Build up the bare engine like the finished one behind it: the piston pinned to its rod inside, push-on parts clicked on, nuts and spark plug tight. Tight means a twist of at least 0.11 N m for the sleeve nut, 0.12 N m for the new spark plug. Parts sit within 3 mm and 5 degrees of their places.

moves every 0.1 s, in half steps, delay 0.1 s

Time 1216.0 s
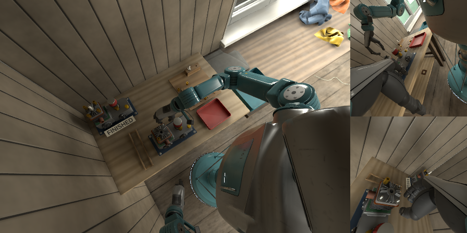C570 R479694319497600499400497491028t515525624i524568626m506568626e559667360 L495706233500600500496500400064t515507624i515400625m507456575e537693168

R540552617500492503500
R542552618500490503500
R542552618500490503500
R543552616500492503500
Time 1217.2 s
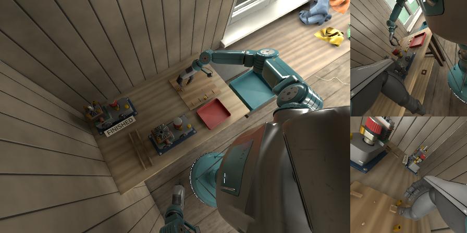C570 R505726391492600497404491472028t515525624i524568626m506568626e593657375 L495706233500600500496500400064t515507624i515400625m507456575e537693168

R516520544
R508512525
R504506514
R501502506500498500500
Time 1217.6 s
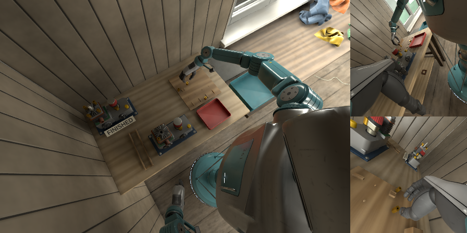C570 R508730400491600497405491470028t515525624i524568626m506568626e589660373 L495706233500600500496500400064t515507624i515400625m507456575e537693168

hold
hold
hold
hold
R501510498
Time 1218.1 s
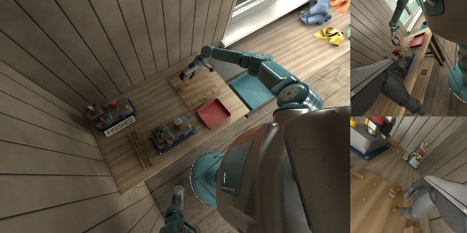C570 R508730400491600497405491469028t515525624i524568626m506568626e588661373 L495706233500600500496500400064t515507624i515400625m507456575e537693168

R501522498
R501534498
R500540497
R500536497
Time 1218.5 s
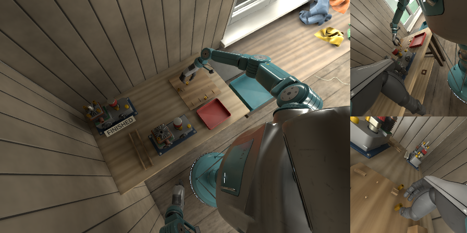C570 R508735400491600497405491469028t515525624i524568626m506568626e587663372 L495706233500600500496500400064t515507624i515400625m507456575e537693168

R501526498
R500516500
R500510500
hold
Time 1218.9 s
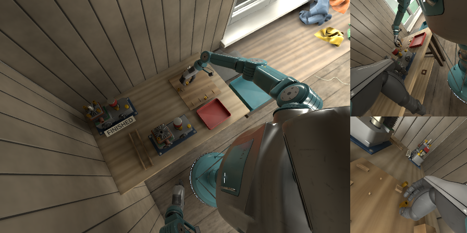C570 R508740399491600497405491470028t515525624i524568626m506568626e583665369 L495706233500600500496500400064t515507624i515400625m507456575e537693168

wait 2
Rt500504500i500494500m500494500
hold
Ri500494500m500494500
Rt500504501i500494500m500494500
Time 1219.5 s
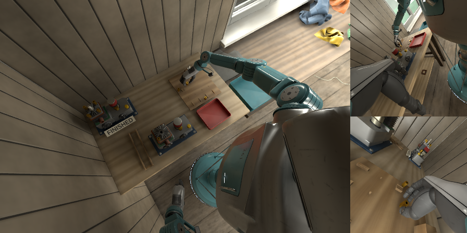C570 R508741399491600497405491470021t515528624i524564626m506564626e583666369 L495706233500600500496500400064t515507624i515400625m507456575e537693168

Ri500494500m500494500
Rt500504500i500494500m500494500
Rt500507500i500494500m500494500
Rt500502499i500494499m500499499
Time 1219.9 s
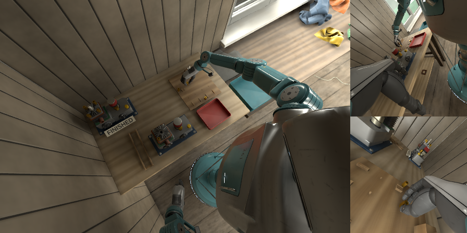C570 R508741399491600497405491470012t515531625i524558626m506558626e583666369 L495706233500600500496500400064t515507624i515400625m507456575e537693168

Rt500505498i499498499m500497498
Rt501511496i499497498m500494496
Rt502516495i498496498m500492496
Rt501512496i499496498m499493497
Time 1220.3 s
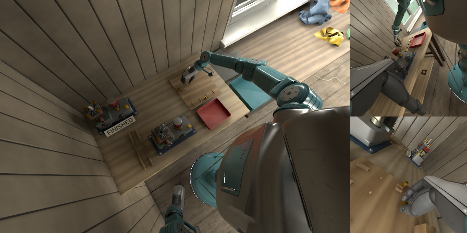C570 R508741399491600497405491470008t515532625i524554625m506557626e583666369 L495706233500600500496500400064t515507624i515400625m507456575e537693168

R500490500
R498474499t500511497
R496450489500496500500i499496499m500493497
R488424470500486500500
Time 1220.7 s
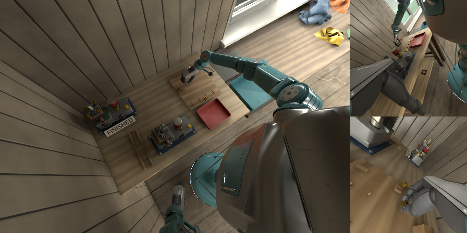C570 R508738399491600497405491470006t516534624i524554625m506556626e585665370 L495706233500600500496500400064t515507624i515400625m507456575e537693168

R476414440500474500500e523460526
R463422412500462500500t500512496
R458430392498454499500t500514496i499495498m499492497
R455432387498450499500t500515495m499491496
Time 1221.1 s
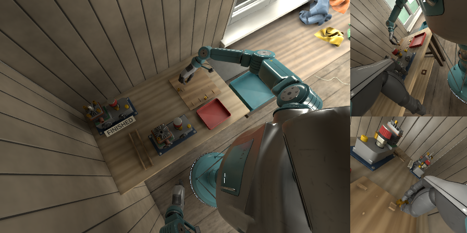C570 R504723388492600497412491454006t516534624i524554625m507556626e589658374 L495706233500600500496500400064t515507624i515400625m507456575e537693168

R455434387500450500500t500516495i498494498
R455434387499450502500
R453434386497450500500t500511497i499497499m500493497
R453434386498450499500e420492485
